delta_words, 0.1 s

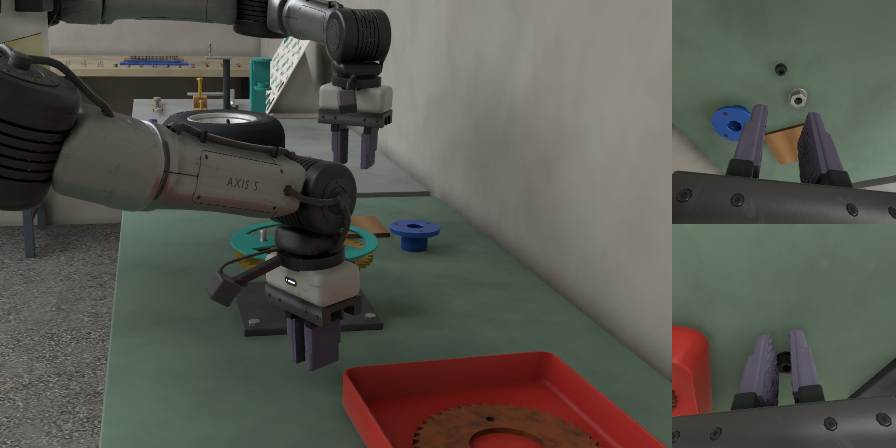R -13 386 890, 5 100 5, -65 0 76, 14. L 33 256 1288, 0 100 0, -95 0 32, 30. Base. Camera 418, 1 27 96, 100 -3 0

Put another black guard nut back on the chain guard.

R left 7 up 41 away 17 ccw 3 close 7 L right 0 B500500500
